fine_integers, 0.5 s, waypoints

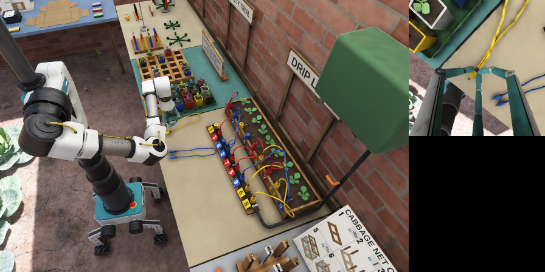R 398 207 57, 0 -1 -100, 44 -90 1, 8, tips 0 -13 199, 5 7 196, -5 8 197. Base. Camera 436 -760 1156, 10 61 -79, 98 -18 -1
39805,20681,5719,30505,7055,-59,829,0,-1325,19888,535,695,19649,-466,841,19660,0,0,0

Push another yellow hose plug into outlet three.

51872,17434,11070,29628,7689,10299,0,0,233,19324,-406,-220,19212,368,-172,19233,8,-1,0
